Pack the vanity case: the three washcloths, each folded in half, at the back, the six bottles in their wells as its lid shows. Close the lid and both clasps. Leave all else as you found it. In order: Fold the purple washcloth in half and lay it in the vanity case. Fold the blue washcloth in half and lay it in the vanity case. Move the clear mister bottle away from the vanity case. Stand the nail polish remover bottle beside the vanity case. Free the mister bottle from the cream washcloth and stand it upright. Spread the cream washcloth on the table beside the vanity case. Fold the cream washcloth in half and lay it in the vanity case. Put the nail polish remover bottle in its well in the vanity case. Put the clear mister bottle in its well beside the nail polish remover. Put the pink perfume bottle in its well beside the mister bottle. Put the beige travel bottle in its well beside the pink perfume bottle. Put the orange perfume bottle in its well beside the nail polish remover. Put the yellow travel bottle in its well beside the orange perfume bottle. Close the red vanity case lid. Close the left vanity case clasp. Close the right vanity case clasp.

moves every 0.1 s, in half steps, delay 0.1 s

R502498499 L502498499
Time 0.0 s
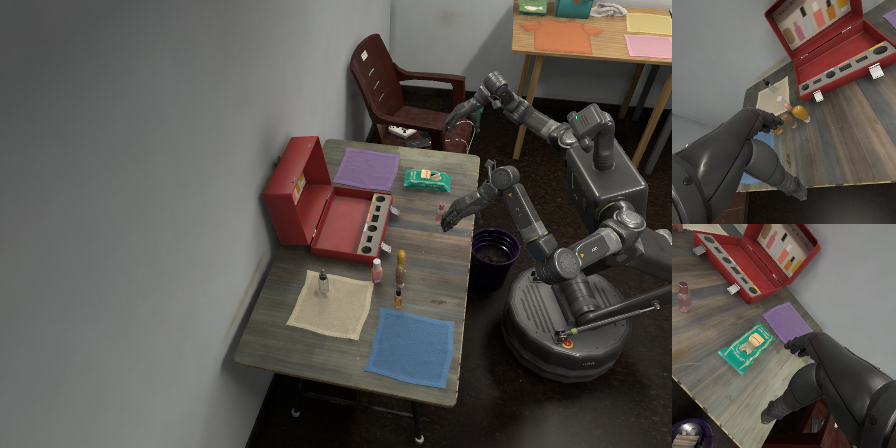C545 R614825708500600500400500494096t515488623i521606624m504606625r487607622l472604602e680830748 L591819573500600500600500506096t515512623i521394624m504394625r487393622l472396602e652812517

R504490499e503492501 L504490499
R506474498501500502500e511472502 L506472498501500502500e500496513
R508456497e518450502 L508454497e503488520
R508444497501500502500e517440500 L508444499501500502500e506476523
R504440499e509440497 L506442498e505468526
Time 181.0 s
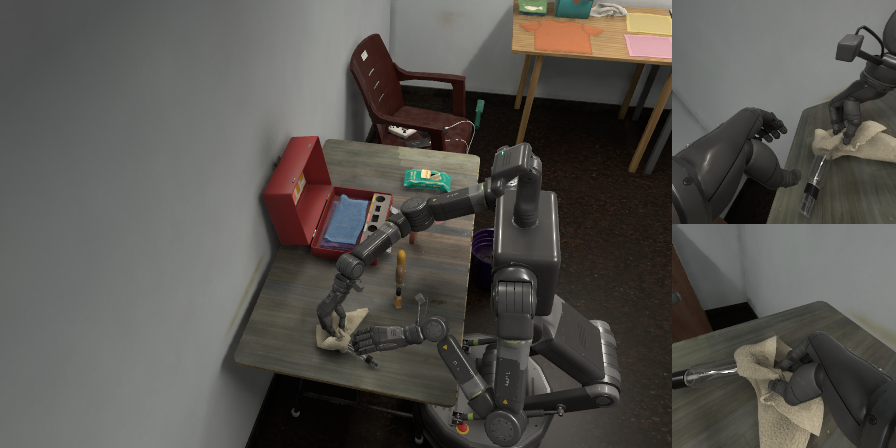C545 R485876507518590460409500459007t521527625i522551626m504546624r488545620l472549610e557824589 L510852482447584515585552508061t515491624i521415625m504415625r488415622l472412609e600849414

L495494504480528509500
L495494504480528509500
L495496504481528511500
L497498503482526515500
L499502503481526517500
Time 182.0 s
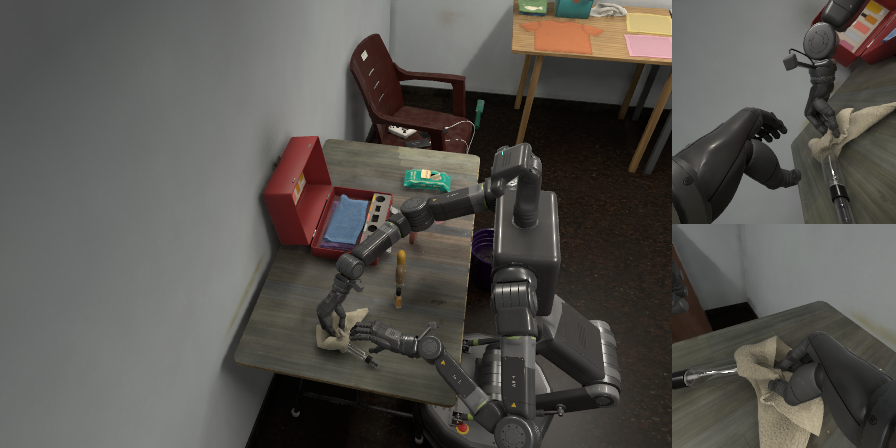C545 R485876507518590460409500459007t521527625i522551626m504546624r488545620l472549610e557824589 L509852483434574515560563451061t515491624i521415625m504415625r488415622l472412609e600830399

L501506504480528515500
L501508502482528515500
L501506502482526517500
L499506503481526517500
L499508503481526517500
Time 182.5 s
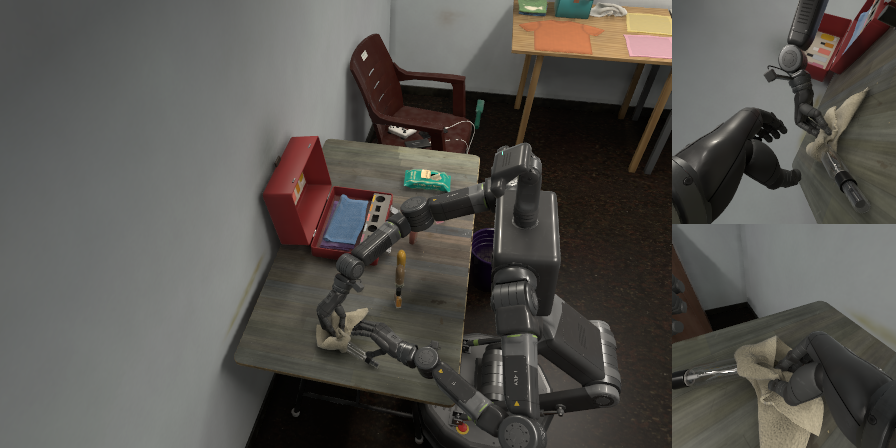C545 R485876507518590460409500459007t521527625i522551626m504546624r488545620l472549610e557824589 L509854483427565520533559426061t515491624i521415625m504415625r488415622l472412609e600823396

L499508503482526517500
L501506502482526515500
L500506500480526515500
L498506501481526517500
L499506503482526517500
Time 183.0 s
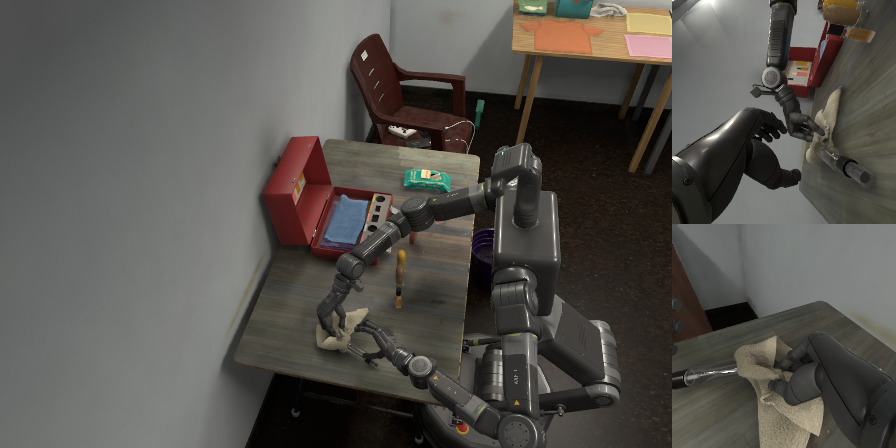C545 R485876507518590460409500459007t521527625i522551626m504546624r488545620l472549610e557824589 L509855483424559526508549413061t515491624i521415625m504415625r488415622l472412609e599820395

L499506503482526517500
L499506503480526515500
L498506501480526515500
L498506501481526517500
L501506502482526517500
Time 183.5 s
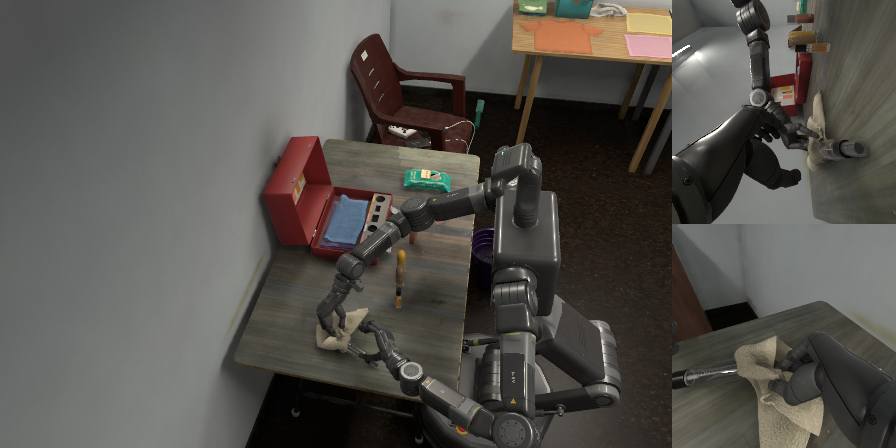C545 R485876507518590460409500459007t521527625i522551626m504546624r488545620l472549610e557824589 L509857484422552536479532408061t515491624i521415625m504415625r488415622l472412609e595818395

L499506503482526515500
L499506503480526515500
L498506501481526517500
L499508503482526515500
L495512504482524515500
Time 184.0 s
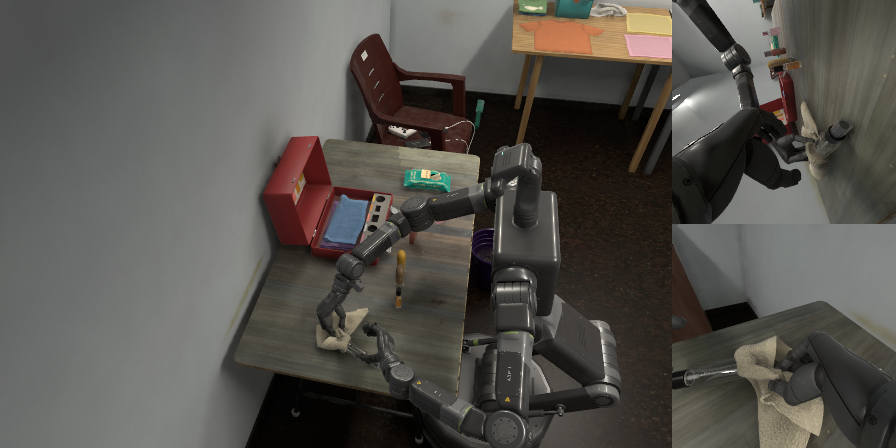C545 R485876507518590460409500459007t521527625i522551626m504546624r488545620l472549610e557823589 L509858484424547546454511412061t515491624i521415625m504415625r488415622l472412609e590817395

L494518506489516510500
L493528509495506504500
L491528510
L491524510
L494518508
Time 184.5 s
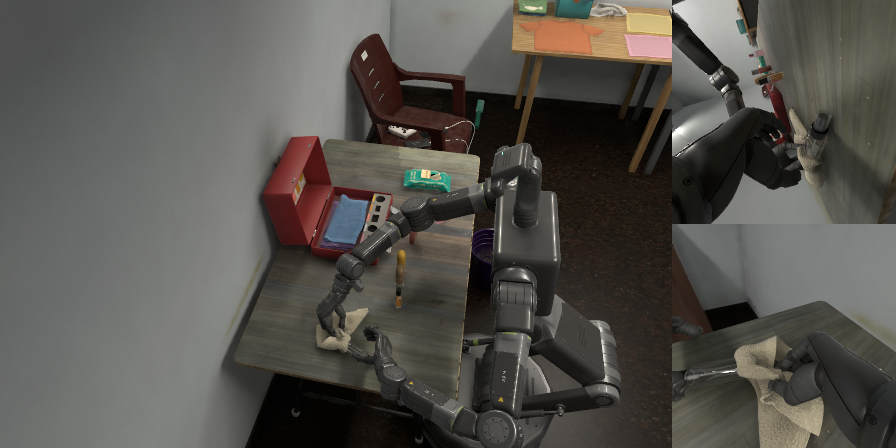C545 R485876507518590460409500459007t521527625i522551626m504546624r488545620l472549610e557824589 L507864485427545551443500418061t515491624i521415625m504415625r488415622l472412609e587821398

L498512505
L497506503
L499502503
hold
hold
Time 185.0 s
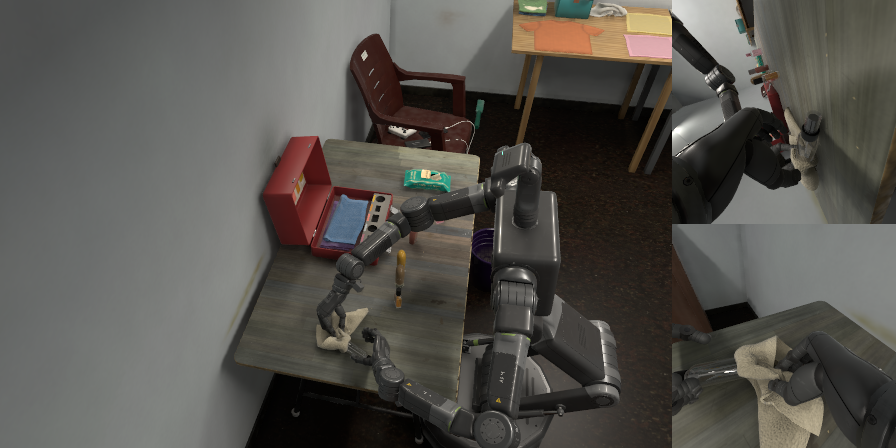C545 R485876507518590460409500459007t521527625i522551626m504546624r488545620l472549610e557824589 L506867486427545551443500418061t515491624i521415625m504415625r488415622l472412609e586824399

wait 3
L498500501
hold
L499500503
Rm501489494
hold
hold
L499502503
L499504503
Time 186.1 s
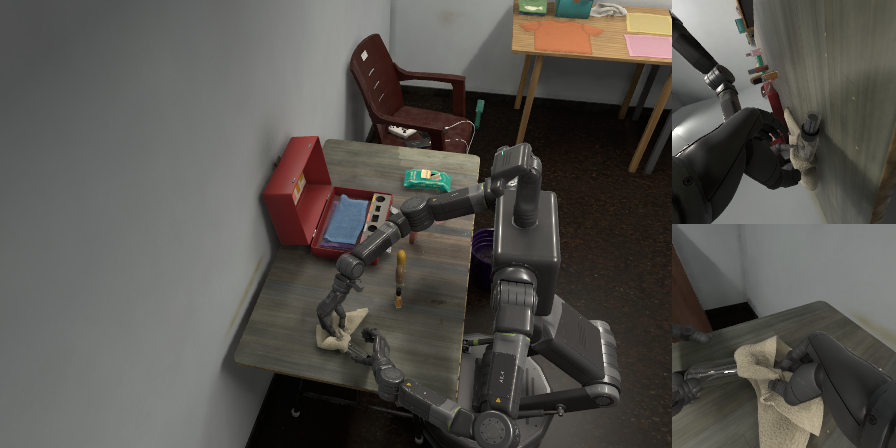C545 R485876507518590460409500459007t521527625i522551626m505546624r488545620l472549610e557824589 L506868486427545551443500418061t515491624i521415625m504415625r488415622l472412609e586824399

L499508503
L501512502
L501516502500502500500
L499520503
L496522501
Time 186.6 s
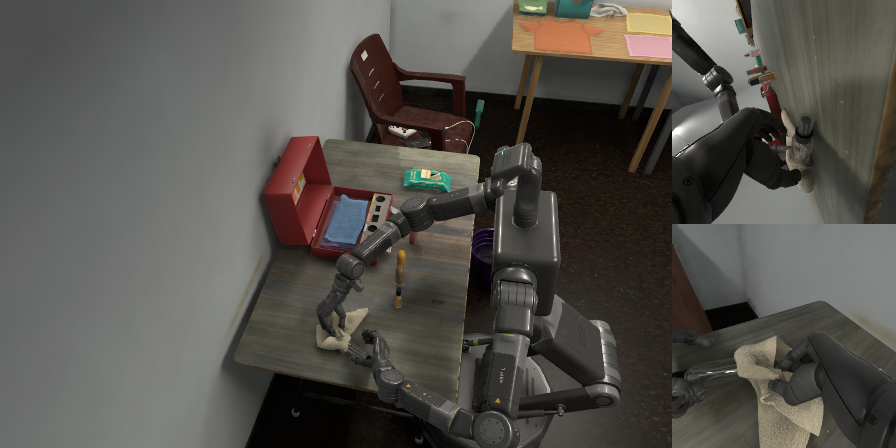C545 R485876507518590460409500459007t521527625i522551626m505546624r488545620l472549610e557823589 L506870487427545551443500418061t515491624i521415625m504415625r488415622l472412609e586827400

L499522503
L499518503
L499512503
L499506503
L500504500
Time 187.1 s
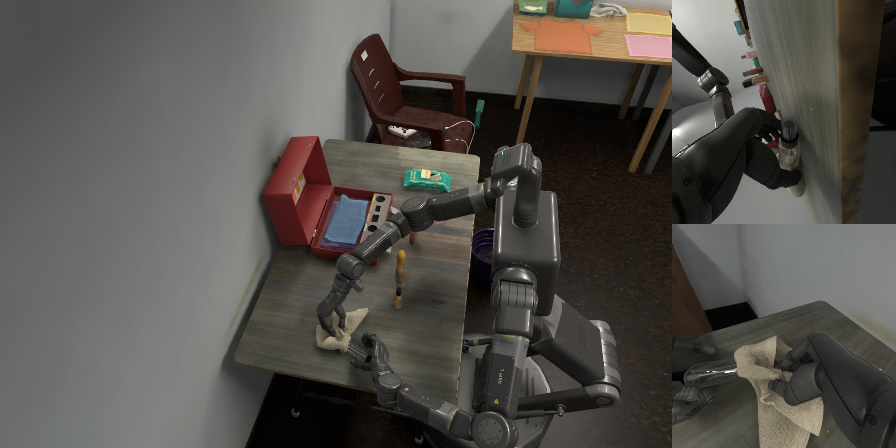C545 R485876507518590460409500459007t521527625i522551626m505545624r488545620l472549610e557823589 L506876487427545551442500418061t515491624i521415625m504415625r488415622l472412609e586831402

hold
hold
Lt500499500i500502500m500501500r500501500l500502500
Lt500495500i500505500m500505500r500505500l500505500
Li500505500l500505500
Lt500496500i500505500m500505500r500505500l500505500
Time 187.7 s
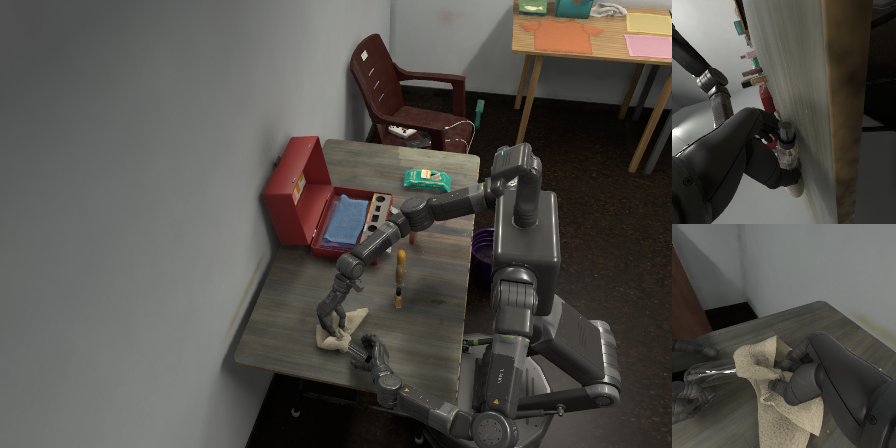C545 R485876507518590460409500459007t521527625i522551626m505545624r488545620l472549610e557823589 L506876487427545551442500418055t515488624i521418625m504418625r488418622l473416609e587831402

Lt500496500i500505500m500505500r500505500l500505500
Lt500496500i500505500m500505500r500505500l500505500
Lt500496500i500505500m500505500r500505500l500505500
Lt500496500i500505500m500505500r500505500l500505500
Lt500496500i500505500m500505500r500505500l500505500
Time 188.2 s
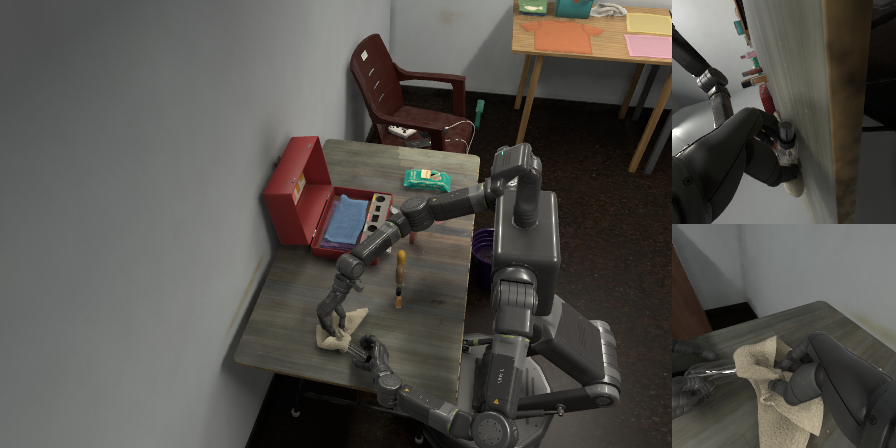C545 R485876507518590460409500459007t521527625i522551626m505545624r488545620l472549610e557823589 L506876487427545551442500418040t515482624i521427625m504427625r488427622l472425609e587831402

Lt500496500i500505500m500505500r500505500l500505500
Lt500496500i500505500m500505500r500505500l500505500
Lt500495500i500505500m500505500r500505500l500505500
Lt500495500i500502500m500505500r500505500l500505500
Lt500497499m500501499r500505500l500505500
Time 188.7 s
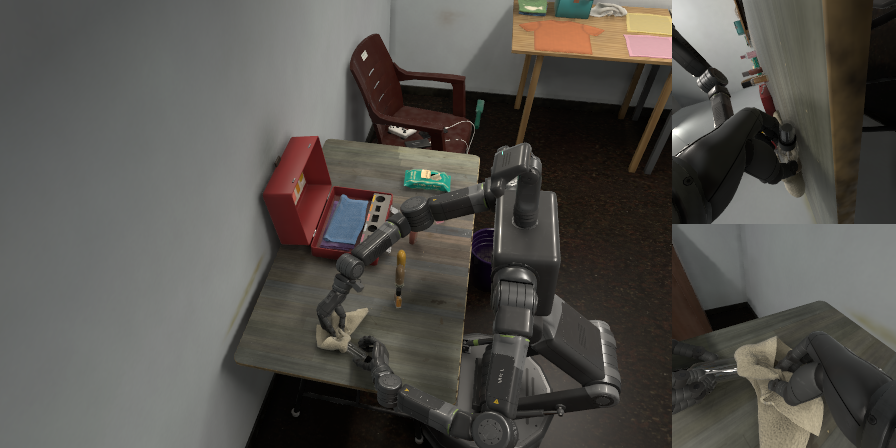C545 R485876507518590460409500459007t521527625i522551626m505545624r488545620l472549610e557823589 L506876487427545551442500418030t515478625i521432626m504433626r488434622l472433609e587831402

Lt501479494i499510497m501505497
L499500503t503464487i499519494m501509496
Lt505458481i499524491m501513495
hold
Lt505459481i499526490m501515494r500502500l500501500
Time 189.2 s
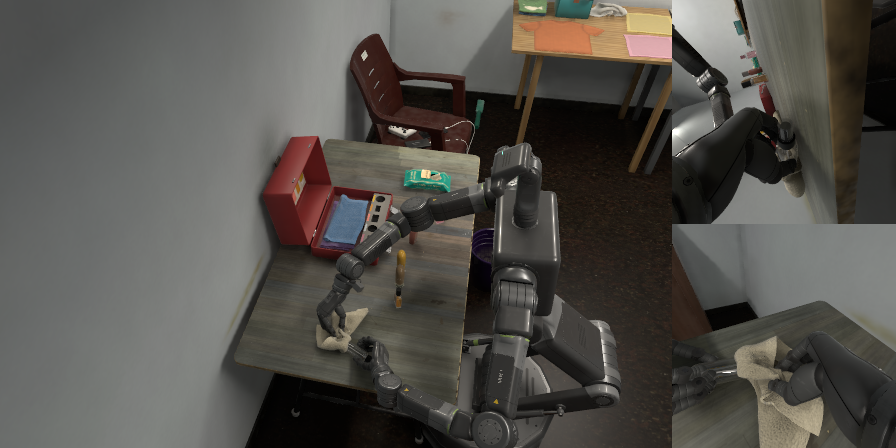C545 R485876507518590460409500459007t521527625i522551626m505545624r488545620l472549610e557823589 L506876487427545551442500418026t515473624i521432625m504433625r488438622l472437609e586831402

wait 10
L501498502
L501496502
L499494503
L499494503500502500500
L499492504
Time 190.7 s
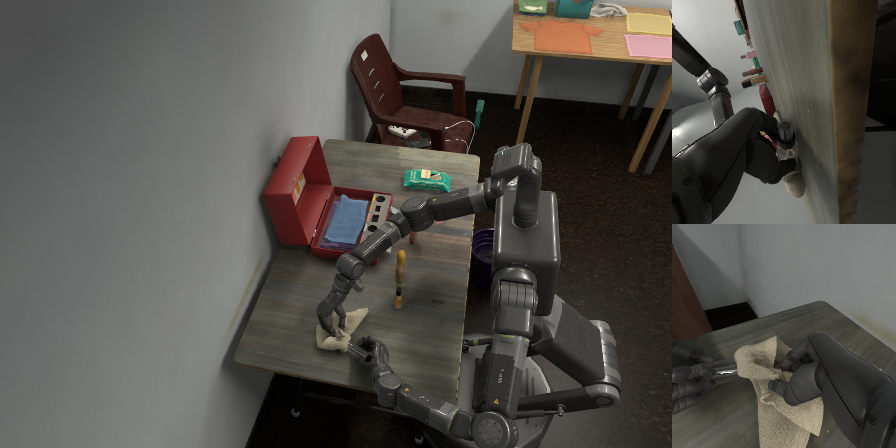C545 R485876507518590460409500459007t521527625i522551626m505545624r488545620l472549610e557823589 L506876487427545551442500418026t515473624i520432625m504433625r488440622l472438609e586830402

L499490504500502500500
L501490504500502500500
L501490504500502500500
L501490504500502500500
L499490504500504500500
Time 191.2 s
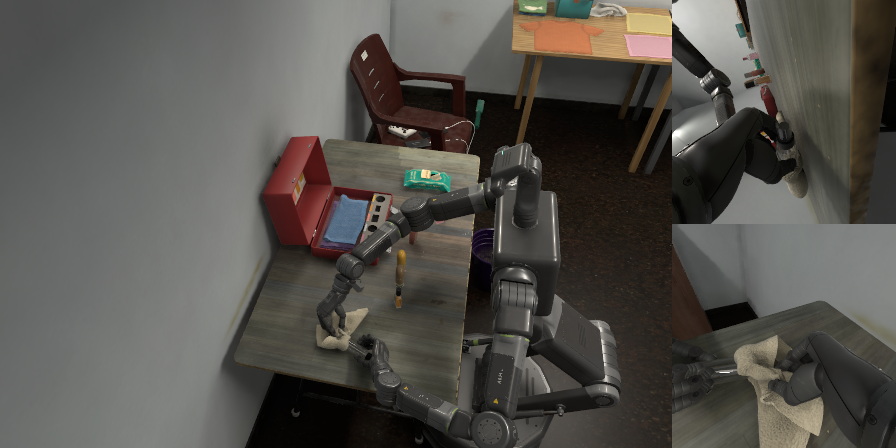C545 R485876507518590460409500459007t521527625i522551626m505545624r488545620l472549610e557823589 L506874487428545553441500419026t515473624i520432625m504433625r488440622l472438609e586830402

L499490503
L499488503501502502500
L501488504501502502500
Ri496472485 L501490504
L499490504500504500500
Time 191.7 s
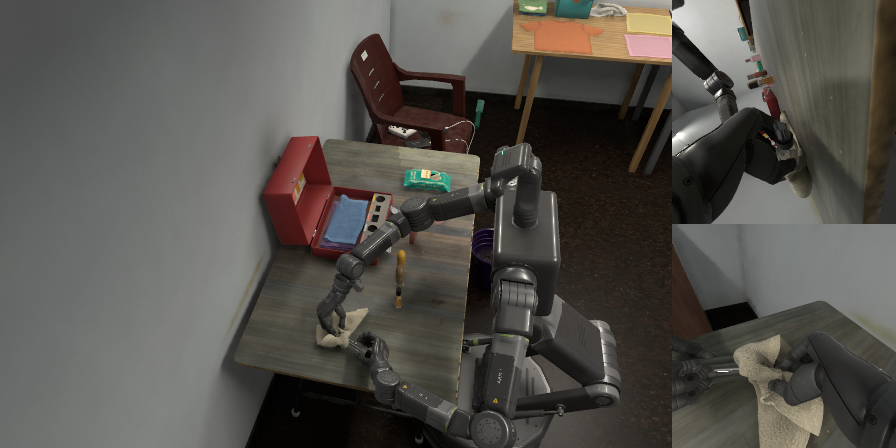C545 R485876507518590460409500459007t521527625i522551626m505545624r488545620l472549610e557823589 L506871488429545554439500421026t515473624i520432625m504433625r488440622l472438609e585829402

L499490503
L501488502
L501488504503502501500
L501490504503504501500
L501490504
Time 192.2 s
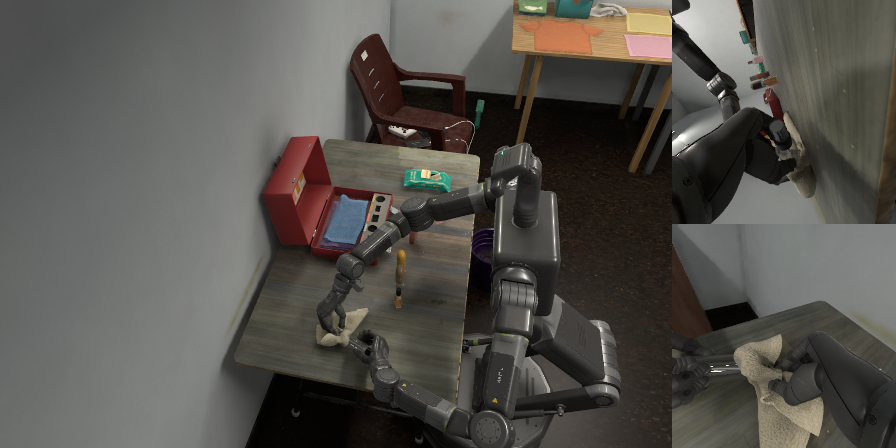C545 R485876507518590460409500459007t521527625i522551626m505546624r488545620l472549610e557824589 L506869489430544557437500422026t515473624i520432625m504433626r488440622l472438609e584828402

L501490502500502500500
L503490501500502500500
L503490501
L504490501501502502500
L506492500
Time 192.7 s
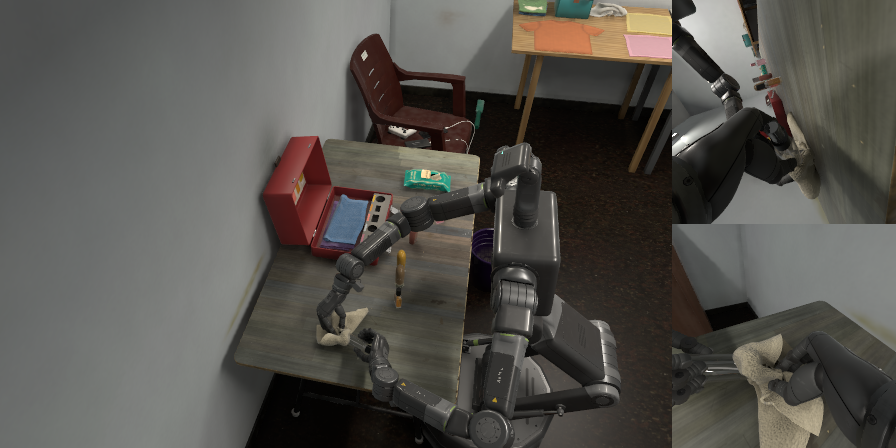C545 R485876507518590460409500459007t521527625i522551626m505546624r488545620l472549610e557823589 L506867489431544558436500423026t516473624i520432625m504433625r488440622l472438609e584827401

L506494498
R499514509 L508494497
L507492495
L507492495
L509494495
